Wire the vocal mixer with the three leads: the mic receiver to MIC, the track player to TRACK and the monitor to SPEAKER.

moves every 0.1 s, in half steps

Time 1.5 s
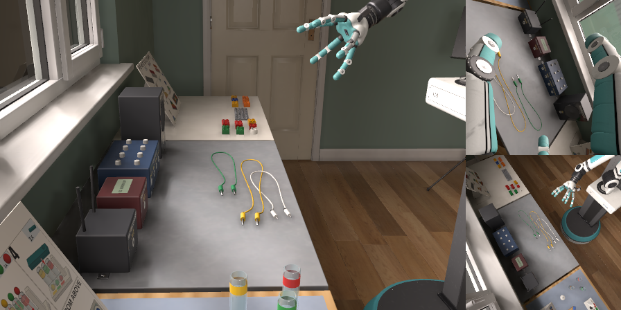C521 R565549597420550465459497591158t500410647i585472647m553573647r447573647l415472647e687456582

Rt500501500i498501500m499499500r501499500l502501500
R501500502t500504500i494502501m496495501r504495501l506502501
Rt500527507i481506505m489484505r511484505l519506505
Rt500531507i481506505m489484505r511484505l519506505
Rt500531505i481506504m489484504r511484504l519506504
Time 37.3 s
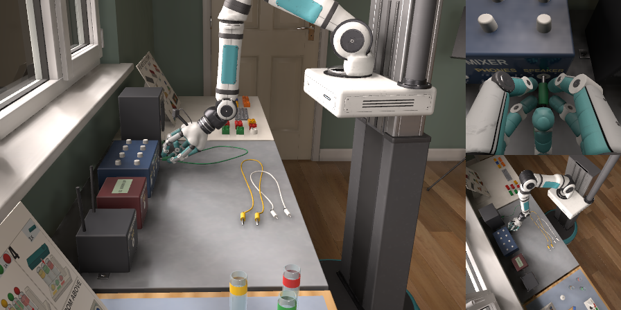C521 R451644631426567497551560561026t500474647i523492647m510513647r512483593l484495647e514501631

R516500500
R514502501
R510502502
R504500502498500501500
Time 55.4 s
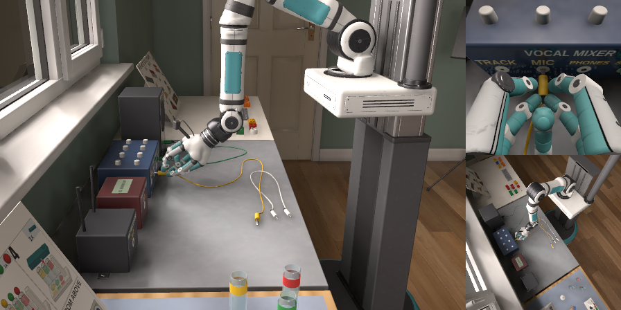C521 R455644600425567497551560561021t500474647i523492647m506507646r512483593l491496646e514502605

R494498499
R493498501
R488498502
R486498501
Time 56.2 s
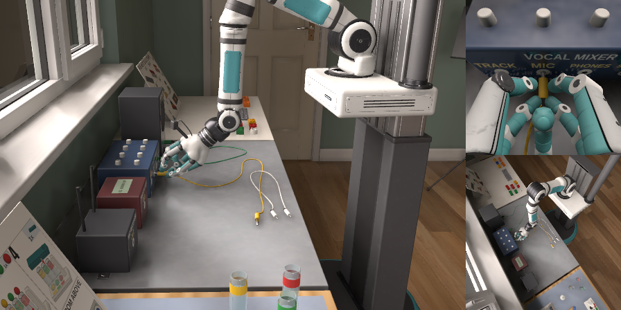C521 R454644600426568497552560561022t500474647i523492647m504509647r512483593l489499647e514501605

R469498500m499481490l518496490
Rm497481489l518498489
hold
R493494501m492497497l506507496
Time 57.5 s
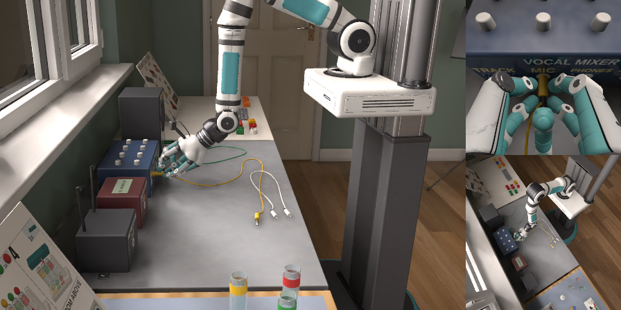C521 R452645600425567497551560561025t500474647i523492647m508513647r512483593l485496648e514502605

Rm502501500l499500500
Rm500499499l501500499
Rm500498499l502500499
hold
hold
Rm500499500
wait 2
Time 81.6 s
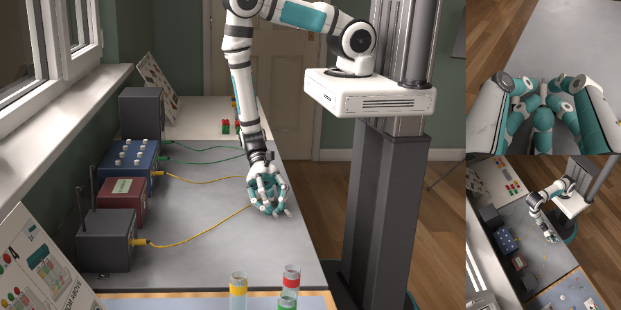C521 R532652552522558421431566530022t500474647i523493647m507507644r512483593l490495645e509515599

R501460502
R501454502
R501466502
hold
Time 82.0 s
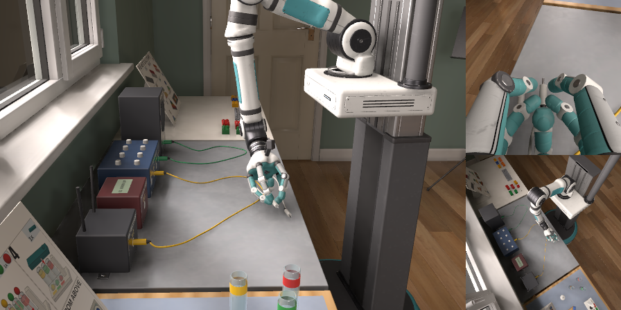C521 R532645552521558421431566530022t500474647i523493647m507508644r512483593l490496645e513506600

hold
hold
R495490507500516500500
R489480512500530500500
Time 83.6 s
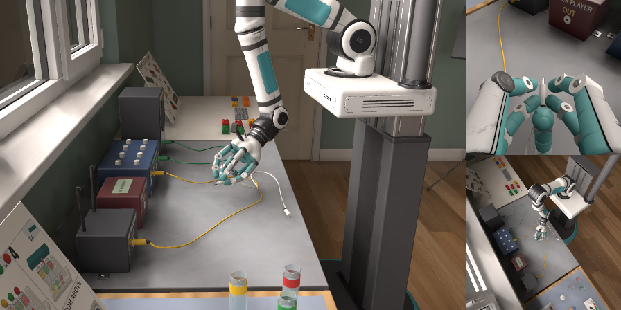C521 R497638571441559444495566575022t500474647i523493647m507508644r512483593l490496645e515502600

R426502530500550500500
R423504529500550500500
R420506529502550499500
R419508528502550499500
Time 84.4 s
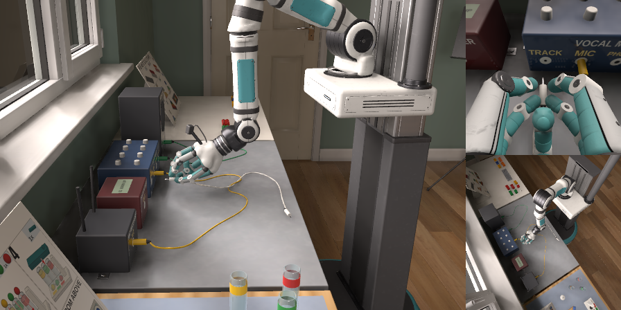C521 R461643584419559495544566561022t500474647i523493647m507508644r512483593l490496645e517504590

R464510504
R488500502500502500500
R501498502
hold
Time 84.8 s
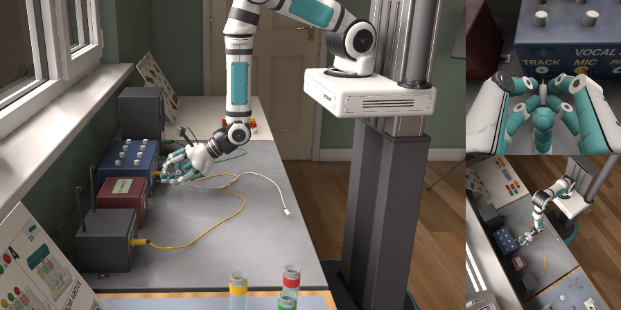C521 R457644584419559497545565560022t500474647i523493647m507508644r512483593l490496645e516506590

hold
R494498499
R489498496
R487496497
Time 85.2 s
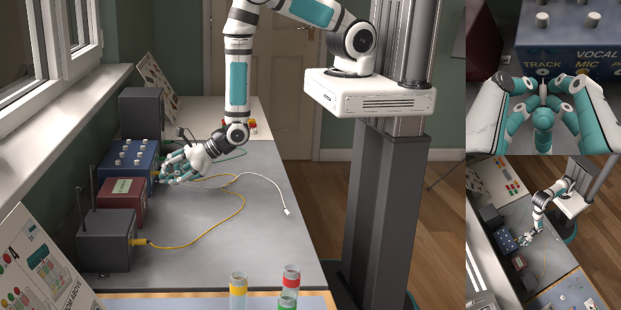C521 R455644584419559497545565560022t500474647i523493647m507508644r512483593l490496645e516506590

R490496500
R491498502
R491498502
R491498502
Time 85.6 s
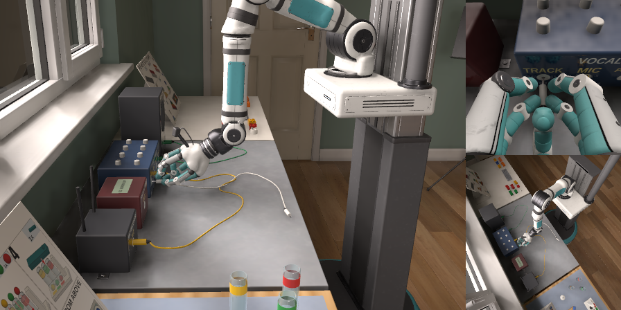C521 R453644583419559497545565560022t500474647i523493647m507508644r512483593l490496645e516506591

R491496502
R492494499
R489494499
R490496500
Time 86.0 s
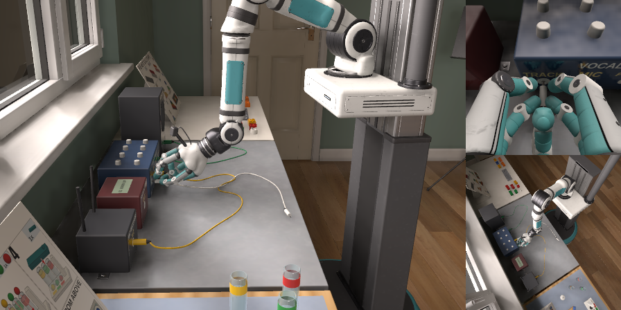C521 R452644583420559497546565560022t500474647i523493647m506509645r512483593l489497645e516506591

R490496500
R496498501
R498498501
hold
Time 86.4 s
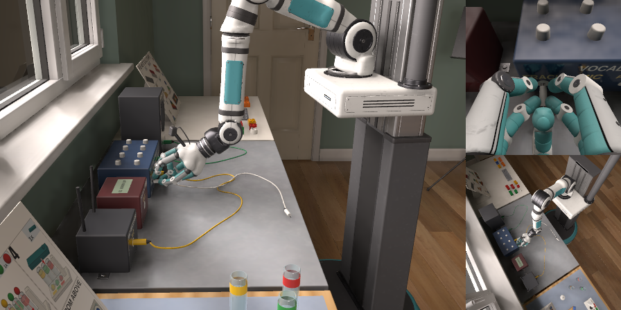C521 R451644583420559497546565560022t500474647i523493647m506509645r512483593l489497645e516506591

R500498500
hold
hold
R498498501m503504499l495498499
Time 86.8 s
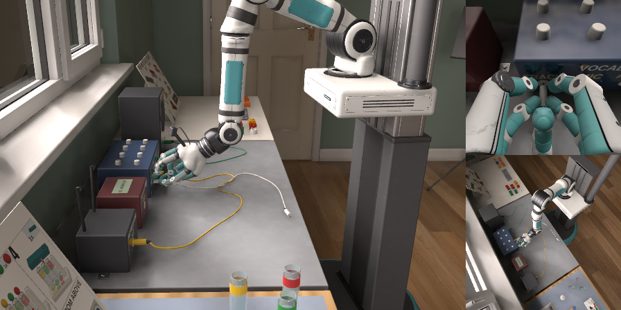C521 R451644583419559497546565560022t500474647i523493647m506509645r512483593l489497645e516506591

Rm505506500l492498500
Rm505506500l492497500
Rm505507500
Rm501501501l501500501
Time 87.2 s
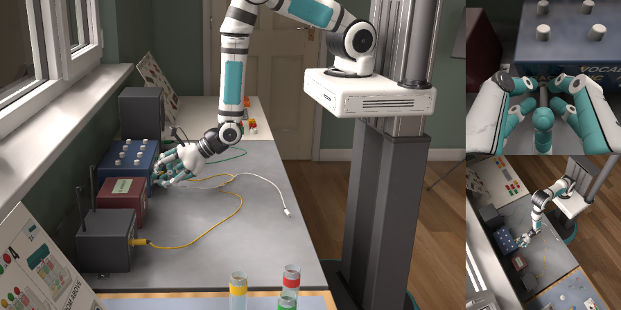C521 R450644583419559497545565560027t500474647i523493647m510515644r512483593l482495644e516506591

Rm498498502l505501501
Rm496494500l506502500
Rm497496501l504501501
Rm499498501
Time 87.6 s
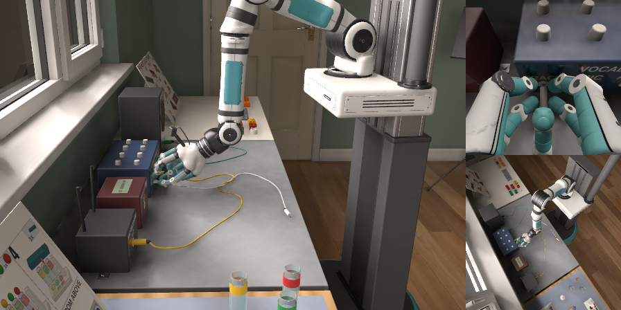C521 R451644583419559497545565560026t500474647i523493647m509513645r512483593l486496645e516506591

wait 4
R503498503
hold
hold
hold
R510498502502500499500
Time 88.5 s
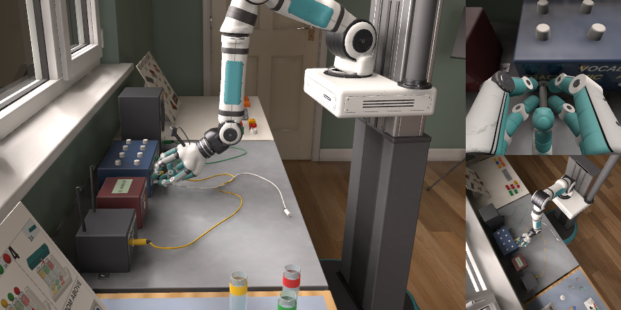C521 R451644583419559497545565561025t500474647i523493647m509512647r512483593l487496646e516506591

R518500503
R520502502500498500500
R515502503
R508502501
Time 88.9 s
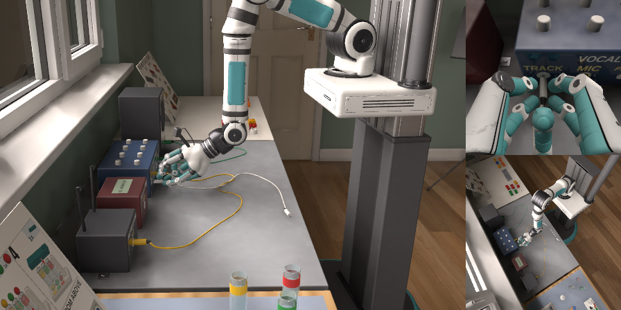C521 R454644584420559496545565561025t500474647i523493647m509512647r512483593l487496646e516506591

R504500502
hold
hold
R501498502m494492498l509503498
hold
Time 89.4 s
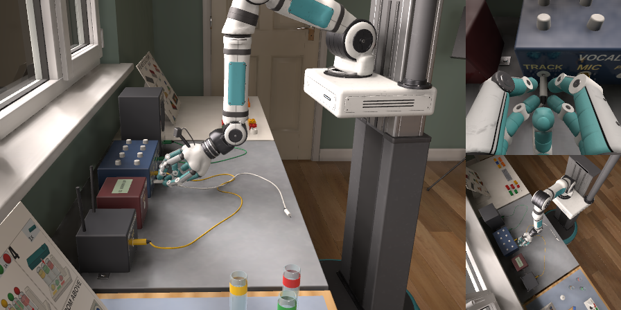C521 R454644584420559496545565561023t500474647i523493647m507509646r512483593l490497646e516506590

hold
Rm494491496l508502497
Rm491488492l512504493
Rm490487490l514505492
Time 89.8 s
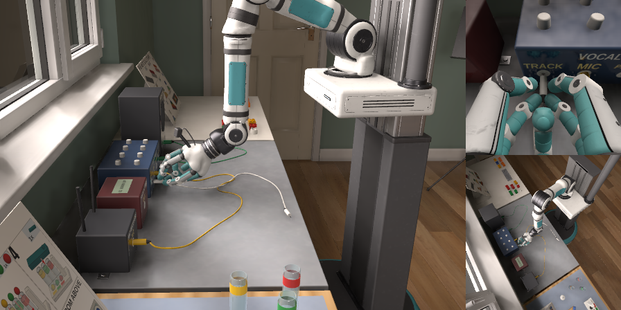C521 R455644584420560496545565561021t500474647i523493647m506507647r512483593l491496647e516506590

Rm489487489l515506490
Rm488488489l515508489
Rm487489489l514510489
hold
hold
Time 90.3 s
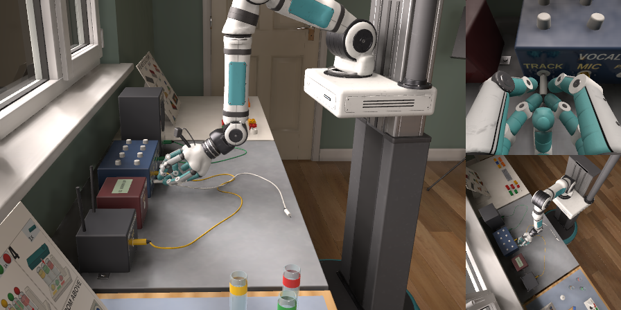C521 R455644584420560496545565561021t500474647i523493647m506506646r512483593l492496646e516506590

R496498501
R490498500
R486498501
R483496501
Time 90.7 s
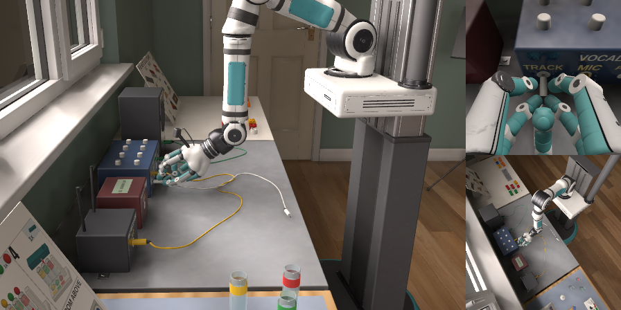C521 R454645584420560496546565561022t500474647i523493647m505508647r512483593l491498646e516506591

R482496500
R480496498m497491495l510500496
R479496499m496486492l514499494
R476494499m496483490l515497493
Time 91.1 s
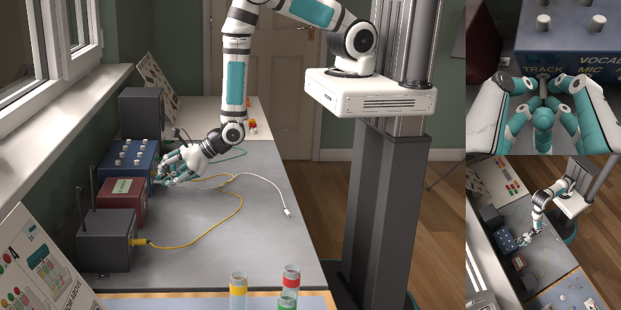C521 R453645584420560496546564561022t500474647i523493647m504510647r512483593l490499647e516506591

R476494499m498481490l517495492
Rm498481490l518495491
R494500499m497483490l517498490
R504498499
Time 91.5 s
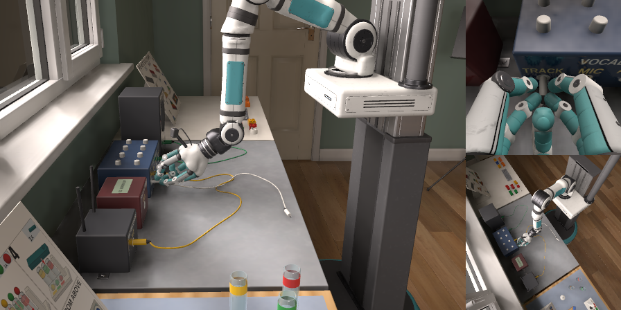C521 R453645583420560496546564561021t500474647i523493647m508504645r512483593l493493646e516506591

R504498502
Rm490502499l501510498
Rm487503498l502514497
Rm485501497l505515495
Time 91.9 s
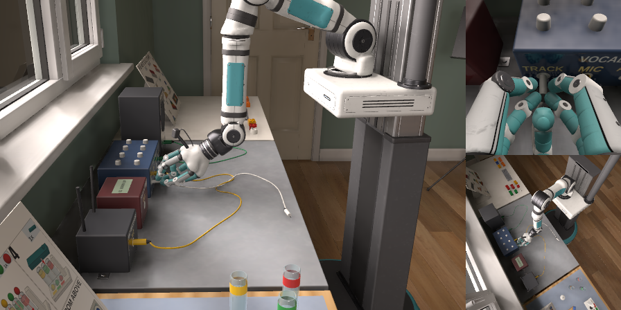C521 R453645584420560496545565561021t500474647i523492647m508504646r512483593l493493646e515507591

Rm483497493l510516491
Rm482493490l512515489
Rm492505497l506512493
Rm499509500l504509495
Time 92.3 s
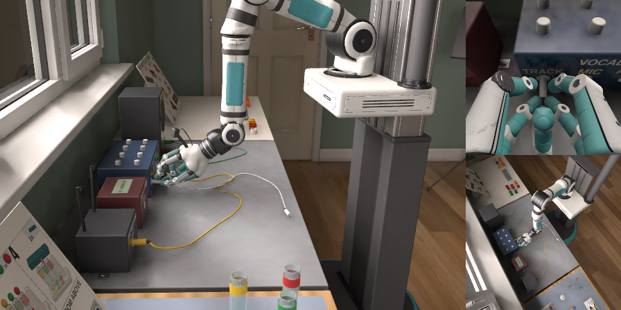C521 R453645584419559496545565561022t500474647i523492647m503510647r512483593l489499647e515506591

Rm502508501l503506496
Rm508504501l501502497
Rm508498500l499497499
Rm504495499l498493501
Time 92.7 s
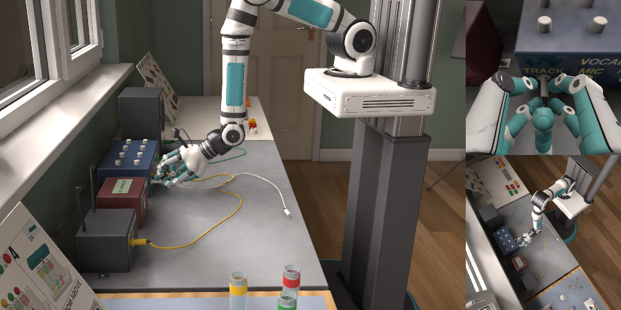C521 R453645583419559496545565561028t500474647i523492647m506517648r512483593l490501645e515507591

Rm500495499l497490503
Rl498496502
Rl499500501
Rl499503500
hold
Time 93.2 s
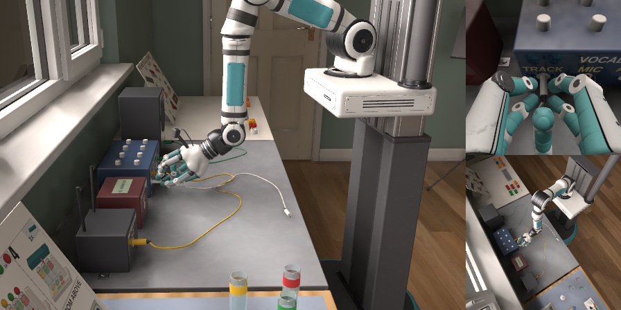C521 R453645584420559496545565561025t500474647i523492647m508512647r512483593l487495647e515507591

hold
R528484500500496500500
R557470497500492500500
R577468496500478500500
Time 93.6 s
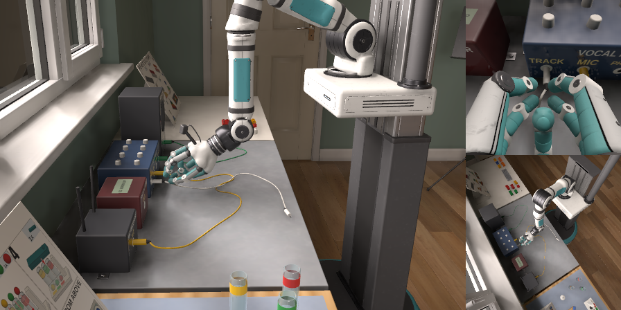C521 R461641583420559493542565563025t500474647i523492647m508512647r512483593l487495647e517503590

R584476496500462500500
R586482494498454501500
R587488493498450501500
R585490493498448501500
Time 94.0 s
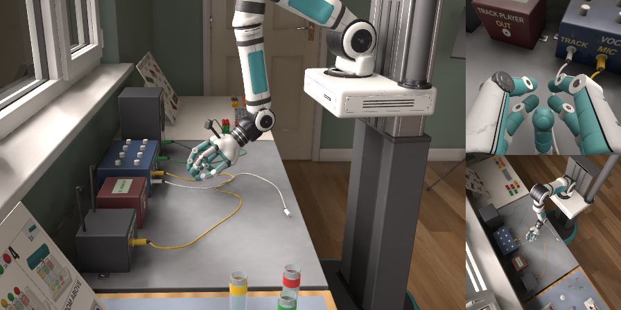C521 R480638580427559467519565574025t500474647i523492647m508512647r512483593l487495647e517499597

R583492491500448500500
R582494490499448498500
R580496491497448500500
R579498492497448500500
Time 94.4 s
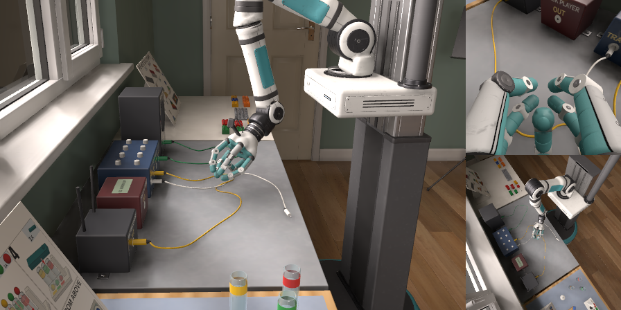C521 R497637577444559442490565576025t500474647i523492647m508512647r512483593l487495647e514499610

R578498491497448500500
R578500491500448500500
R576502489500448500500
R574502489499446498500
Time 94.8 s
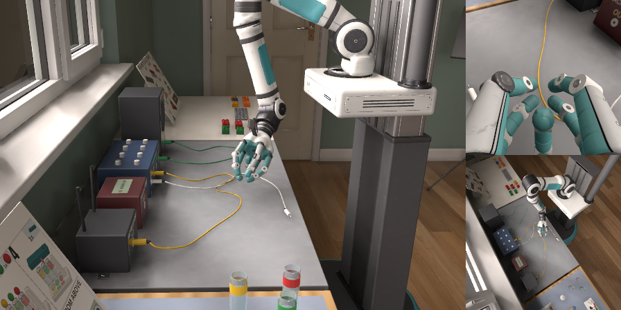C521 R512637574466559427467565568025t500474647i523492647m508512647r512483593l487495647e513500620

R571504489499446498500
R569506490499446498500
R566508490499448498500
R559510490500450500500
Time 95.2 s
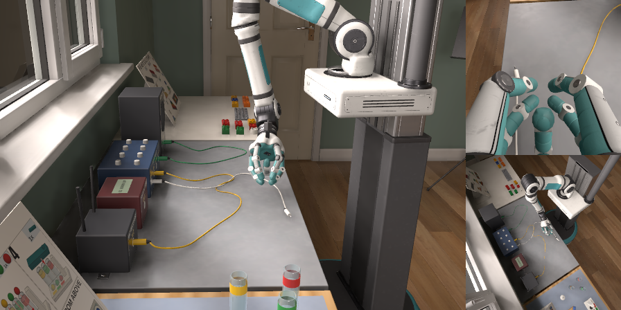C521 R530638571500559419442566548025t500474647i523492647m508512647r512483593l487495647e513501623

R552512491500454500500
R539514494500464500500
R527516496499474498500
R514510499499484498500
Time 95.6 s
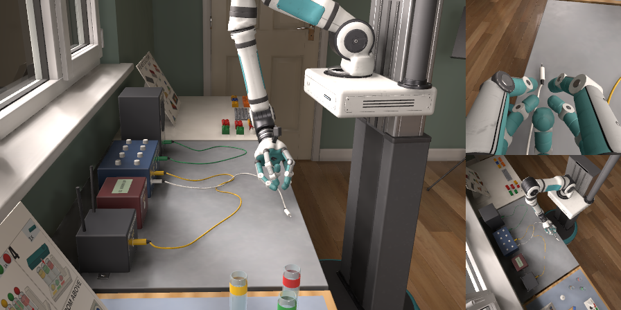C521 R538641569519558421432566532025t500474647i523492647m508512647r512483593l487495647e511504619

R506502501500494500500
hold
hold
R507504476
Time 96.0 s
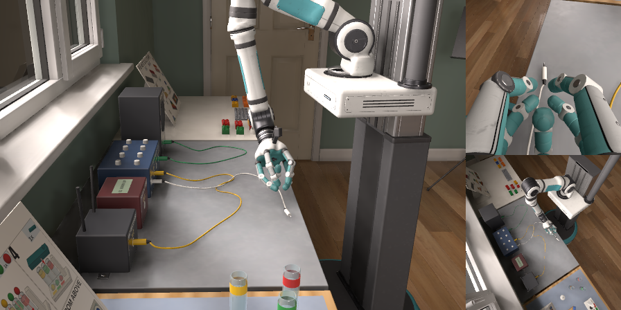C521 R538642569520559421432566532025t500474647i523492647m508512647r512483593l487495647e511504618

R512508451
R516516440
R515522446498500501500
R512532461
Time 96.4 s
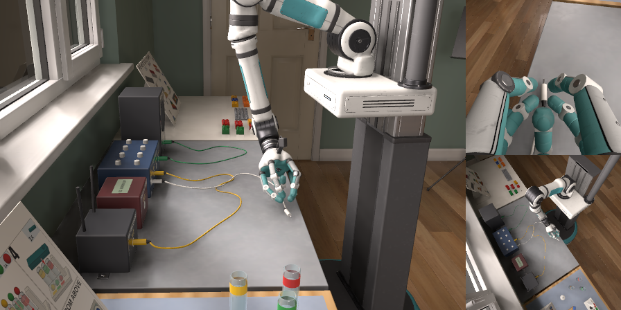C521 R541646556520558421431566531025t500474647i523492647m508512647r512483593l487495647e511508604

R508538478
R504534492
R502526499
R501514502
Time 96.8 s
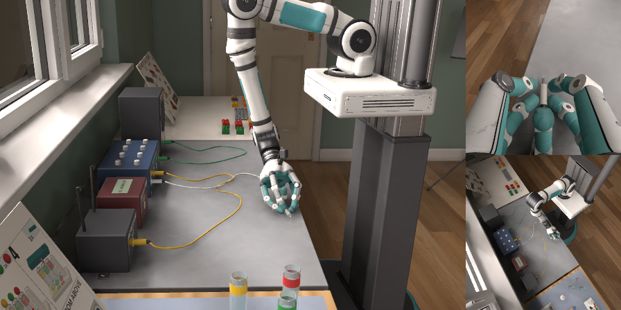C521 R541653554520558421431566531024t500474647i523492647m509509646r512483593l488493647e509516599

Rl499502500
Rm498505501l496505500
Rm497508502l494508500
Rm489496497l506510497
Rm487489490l514509490
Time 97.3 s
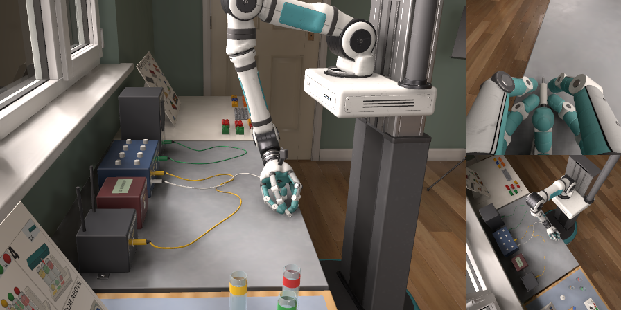C521 R541653554520558421431566531024t500474647i523492647m509509646r512483593l488494645e509517599

Rl514509490
Rl514510490
Rm489492491l512510491
hold
Rm488492491
hold
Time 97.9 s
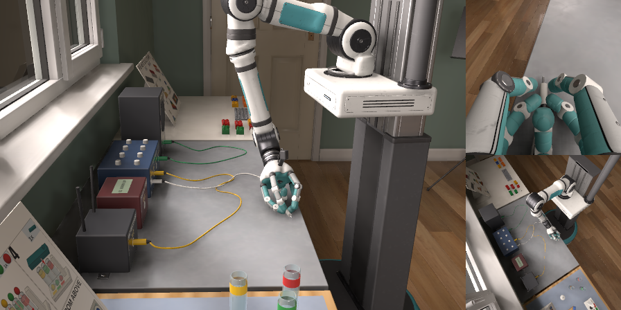C521 R541653554520558421431566531022t500474647i523492647m508507644r512483593l492495644e509517599

hold
hold
R501488502
R501474502
R501460502
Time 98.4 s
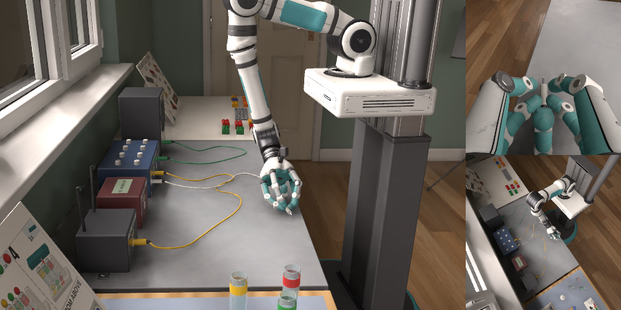C521 R541650554520558421431566531023t500474647i523492647m508508645r512483593l491496644e509515599

R501454502
R503468503
R501486502
hold
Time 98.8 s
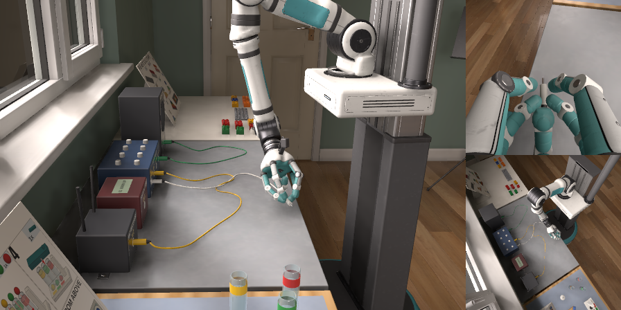C521 R541644554520558421431566531023t500474647i523492647m508508645r512483593l491496644e512508600

hold
R496490501500516500500
R487480500500530500500
R473478499500542500500
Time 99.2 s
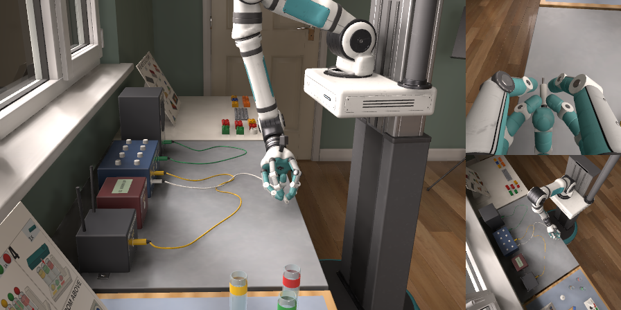C521 R539642554508558419437566541023t500474647i523492647m508508645r512483593l491497644e513506599

R461480496500548500500
R451484494498552501500
R444488492498552501500
R440490493500552500500
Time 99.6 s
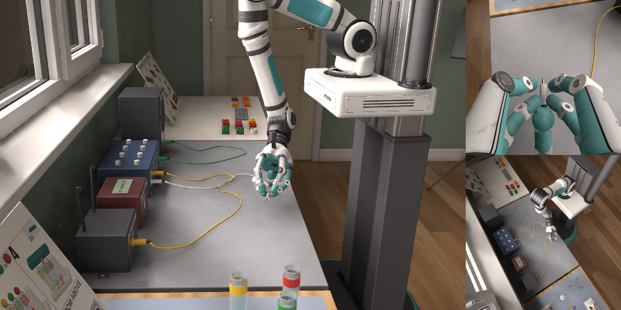C521 R527639552478558422457566561023t500474647i523492647m508508645r512483593l491497644e515505594

R436490491500552500500
R431494489501552502500
R430496487501552502500
R427496487501552502500
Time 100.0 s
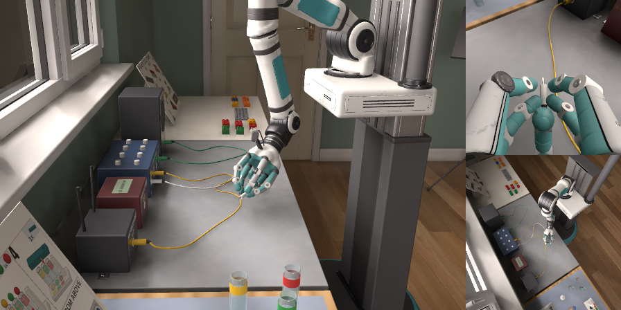C521 R513638550454559433479566573023t500474647i523492647m508508645r512483593l491497644e522502582

R425498487500552503500
R423500485498552501500
R422500487500552500500
R419500486500552500500
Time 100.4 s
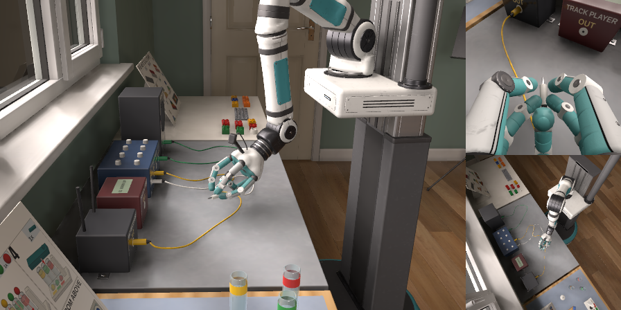C521 R495639548433559455507566575023t500474647i523492647m508508645r512483593l491497644e530500571

R418502485500552500500
R415506484501552502500
R412508484503550500500
R412512484502546499500
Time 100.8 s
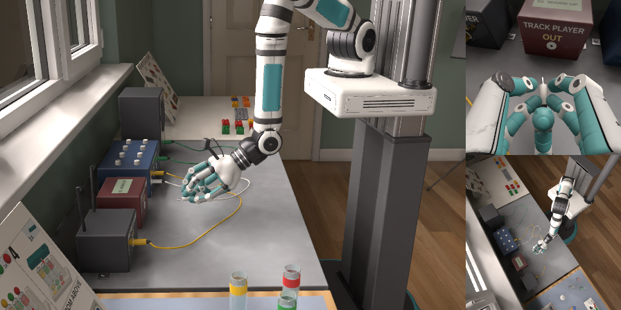C521 R474640546420559486537565566023t500474647i523492647m508508645r512483593l491497644e534502565

R415512487499540498500
R426514491500526500500
R438514494
R465508498500504500500
